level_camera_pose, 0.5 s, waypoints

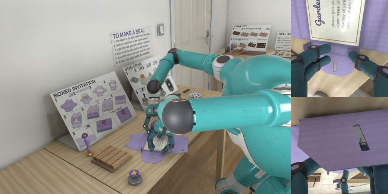R 6 580 948, -4 89 -46, 97 -8 -24, 24, tips 0 -21 146, 12 20 147, -12 20 147. L 15 580 829, -30 95 7, 92 31 -22, 30, tips 0 25 145, 12 -23 147, -12 -23 147. Base. Camera 607, -3 37 93, 100 7 0
R501645487496589454597492476024t500500500i500500500m500500500 L504645457470595507592531478030t500500500i500500500m500500500 B500500500

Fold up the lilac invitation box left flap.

R501649488495589455597493476027t500500501i500505504m500500499 L503638457470595508592531475030m500499501
